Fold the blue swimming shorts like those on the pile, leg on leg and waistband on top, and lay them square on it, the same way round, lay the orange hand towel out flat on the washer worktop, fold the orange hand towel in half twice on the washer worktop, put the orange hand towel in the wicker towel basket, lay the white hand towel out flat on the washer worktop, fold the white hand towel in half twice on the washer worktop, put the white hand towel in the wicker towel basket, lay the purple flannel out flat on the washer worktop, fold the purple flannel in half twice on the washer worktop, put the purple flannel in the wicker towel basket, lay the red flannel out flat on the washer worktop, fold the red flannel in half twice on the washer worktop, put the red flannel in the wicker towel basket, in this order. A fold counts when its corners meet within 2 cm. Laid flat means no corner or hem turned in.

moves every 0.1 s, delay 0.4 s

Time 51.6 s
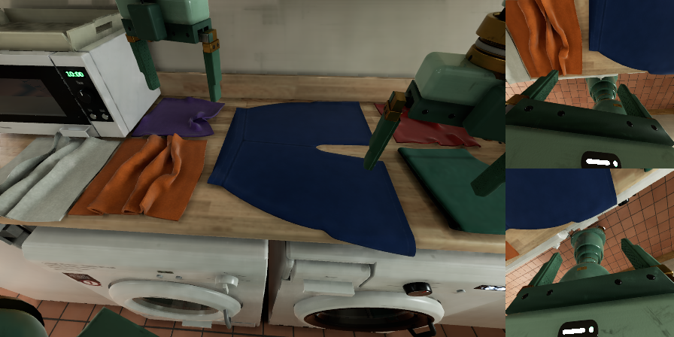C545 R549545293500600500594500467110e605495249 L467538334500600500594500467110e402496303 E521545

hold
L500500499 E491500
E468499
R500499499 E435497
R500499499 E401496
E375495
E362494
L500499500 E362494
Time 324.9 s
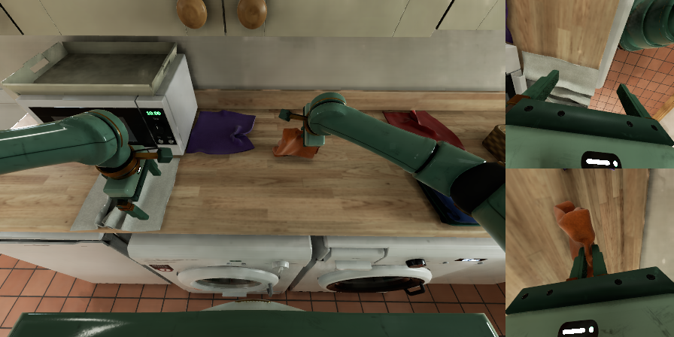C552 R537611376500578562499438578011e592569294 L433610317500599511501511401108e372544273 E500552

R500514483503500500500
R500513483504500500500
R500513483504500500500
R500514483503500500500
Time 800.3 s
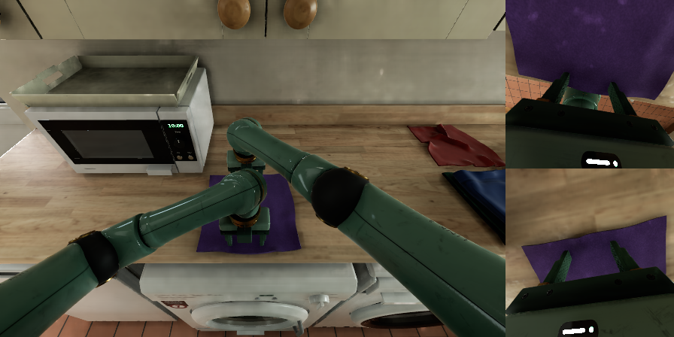C546 R491631369500598519600499506073e527561298 L492633311499600499600501503072e427591284 E500546

hold
hold
hold
hold
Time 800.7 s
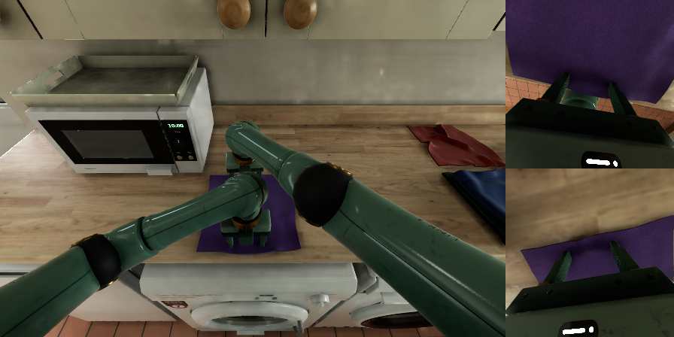C546 R490632370500598521600499504070e523559297 L492634311500600499600501504072e427592283 E500546

hold
R500501499500500500503 L500501499
R501502499 L500502499
L500503499
R501502499500500500497
hold
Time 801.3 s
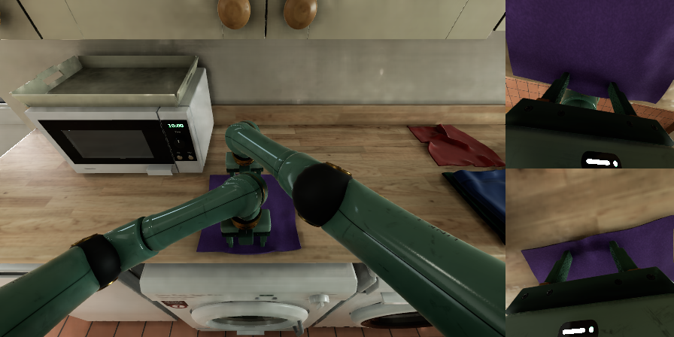C546 R490632370500598521600499504073e523559297 L492634311500600499600500504072e427592283 E500546

R501502499500500500490 L500502499500500500490
hold
hold
hold
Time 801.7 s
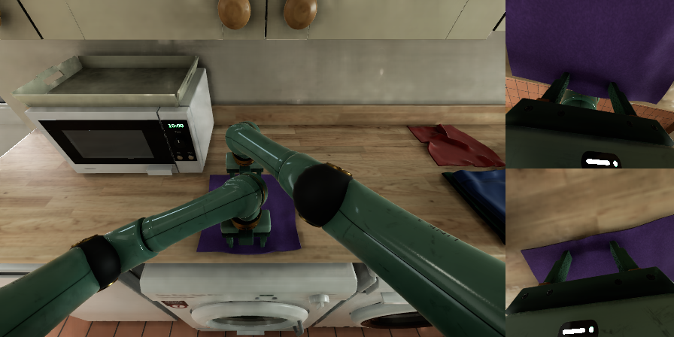C546 R490632370500598521600500504070e523559297 L492634311500600500600500504072e427592283 E500546

R501502499500500499492 L500503500500500500490
L500503500500500500490
R501502500500499500490 L500502500500500500493
hold
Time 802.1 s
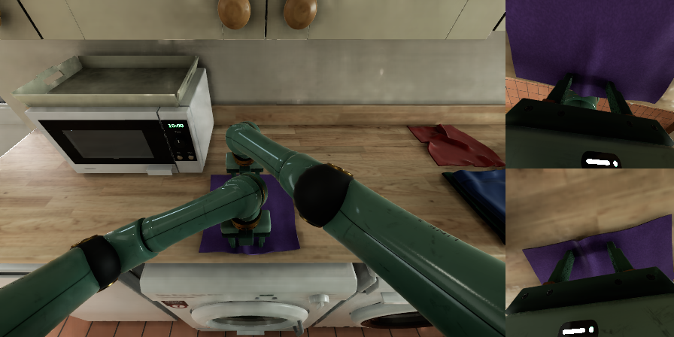C546 R490632370499598521600500504062e523559297 L492634311500600500600500504063e427592283 E500546

R502502500500500500493 L500502500500500500490
L499502499499500500490
R502502500500500499490 L499502499499500500492
R501502499500500499490
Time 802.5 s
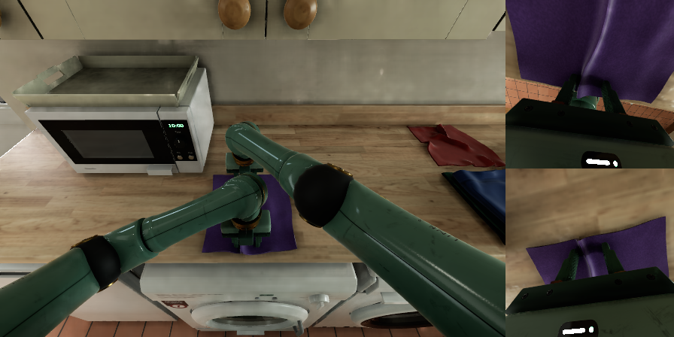C546 R490632370499598521600500505044e523559297 L492634311500600500600500504046e427592283 E500546

R501502499500500500492 L500502500500500500490
L500502500500500500490
R502502500500500500490 L501503500500500500492
R502502500500500499490
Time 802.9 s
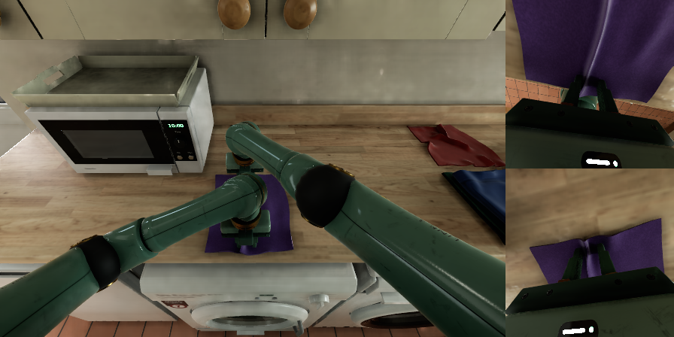C546 R490632370500598521600499505028e524560297 L492634311500600499600500504029e427592283 E500546

R501502500500500499494 L500502499500500500493
R501503500500500500494 L500502499500500500493
hold
hold
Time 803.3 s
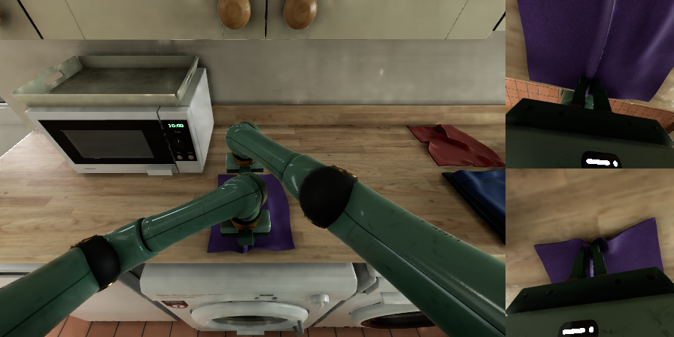C546 R490632370499598521600500505011e526561298 L492634311500600500600500504014e427592283 E500546

hold
R501503500500501500490 L500502500
hold
hold
